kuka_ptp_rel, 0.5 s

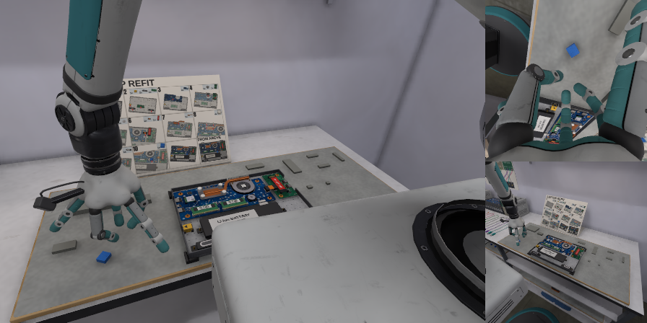R joints -42 45 104 -1 31 70, 446 349 85, 0 -1 -100, 89 -46 1, 27, tips 0 -21 145, 111 -36 130, 13 18 146, -13 17 146, -111 -36 131. Torso joints 778. Base. Camera -2 248 501, 81 -27 -52, -29 -96 5

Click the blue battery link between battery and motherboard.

PTP_REL {A1 -2.90, A2 4.43, A3 -5.42, A4 0.11, A5 1.02, A6 4.52}
GRIP(25.4)
SET_thumb({thumb_x 0.0, thumb_y 1.5, thumb_z 1.1})
SET_index({index_x 0.3, index_y 1.0, index_z 0.0})
SET_middle({middle_x -0.1, middle_y 0.4, middle_z 0.3})
SET_ring({ring_x -0.7, ring_y -0.6, ring_z 0.2})
SET_little({little_x -0.4, little_y 0.6, little_z -0.7})
